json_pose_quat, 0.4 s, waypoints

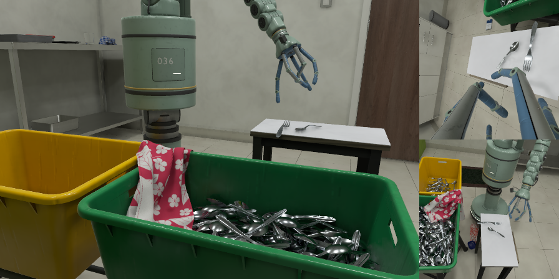R 387 441 743, 59 23 -78, -81 13 -58, 182, tips 0 50 141, 17 -6 192, 76 104 177, -76 104 177, -17 -6 192. Camera 1333 -320 853, -89 36 -26, 37 93 1
{"arm": {"position": [0.387, 0.441, 0.743], "rotation": [0.310, -0.647, 0.685, -0.127], "gripper": 0.182, "thumb": [0.000, 0.050, 0.141], "index": [0.017, -0.006, 0.192], "middle": [0.076, 0.104, 0.177], "ring": [-0.076, 0.104, 0.177], "little": [-0.017, -0.006, 0.192]}}

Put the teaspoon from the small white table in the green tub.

{"arm": {"position": [0.395, 0.438, 0.736], "rotation": [0.301, -0.620, 0.717, -0.099], "index": [0.017, -0.005, 0.192], "middle": [0.075, 0.104, 0.177], "ring": [-0.075, 0.104, 0.177], "little": [-0.017, -0.005, 0.192]}}
